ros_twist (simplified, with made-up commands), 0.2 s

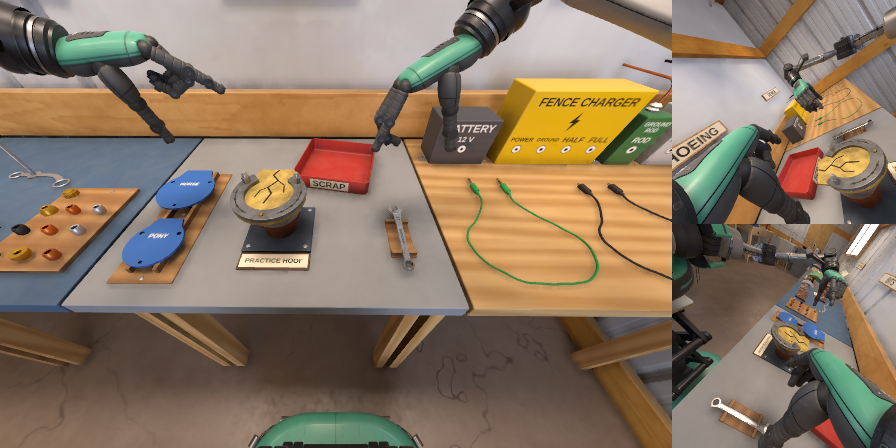R 514 -121 200, -21 0 -98, 1 100 0, 85, tips 15 -12 123, 18 105 124, 4 71 117, -12 81 121, -27 91 108. L 549 225 235, 17 -50 -85, -27 81 -53, 72, tips 15 12 123, 15 -105 124, 6 -44 75, -10 -40 67, -21 -39 62. Base. Head 0 34. Camera 183 0 372, 68 0 -73, 0 -100 0

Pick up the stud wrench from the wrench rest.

right_twist: {linear: {x: 0.000, y: 0.000, z: 0.000}, angular: {x: 0.00, y: 0.00, z: 0.00}}
right_gripper: {position: 0.072}
right_thumb: {thumb_x: 0.000, thumb_y: 0.000, thumb_z: 0.000}
right_index: {index_x: -0.005, index_y: 0.000, index_z: 0.000}
right_middle: {middle_x: 0.006, middle_y: -0.029, middle_z: -0.100}
right_ring: {ring_x: 0.006, ring_y: -0.071, ring_z: -0.202}
right_little: {little_x: 0.021, little_y: -0.147, little_z: -0.202}
left_twist: {linear: {x: 0.000, y: 0.000, z: 0.000}, angular: {x: 0.00, y: 0.00, z: 0.00}}
left_gripper: {position: 0.072}
left_thumb: {thumb_x: 0.000, thumb_y: 0.000, thumb_z: 0.000}
left_index: {index_x: 0.000, index_y: 0.000, index_z: 0.000}
left_middle: {middle_x: 0.000, middle_y: 0.000, middle_z: 0.000}
left_ring: {ring_x: 0.000, ring_y: 0.000, ring_z: 0.000}
left_little: {little_x: -0.001, little_y: 0.000, little_z: -0.008}
cmd_vel: {linear: {x: 0.000, y: 0.000}, angular: {z: 0.00}}
head: {pan: 0.00, tilt: 0.00}
